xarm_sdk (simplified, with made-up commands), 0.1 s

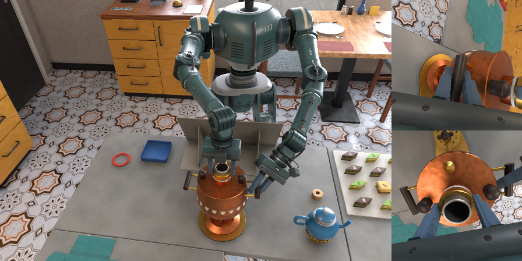R 645 -204 279, 1 0 -100, 26 97 0, 58. L 679 -100 198, 37 -65 -66, -22 -75 62, 18. Base. Camera 1317 -303 1024, -76 3 -64, 8 100 -5
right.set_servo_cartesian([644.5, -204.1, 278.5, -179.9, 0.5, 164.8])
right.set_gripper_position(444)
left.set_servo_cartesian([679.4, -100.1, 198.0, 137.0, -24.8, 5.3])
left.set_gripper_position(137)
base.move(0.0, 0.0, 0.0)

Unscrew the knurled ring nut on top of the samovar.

right.set_servo_cartesian([644.6, -204.0, 277.5, -179.6, 0.1, 177.0])
right.set_gripper_position(524)
left.set_servo_cartesian([679.9, -99.8, 198.0, 137.0, -25.0, 5.2])
left.set_gripper_position(0)
base.move(-0.1, -0.1, 0.0)
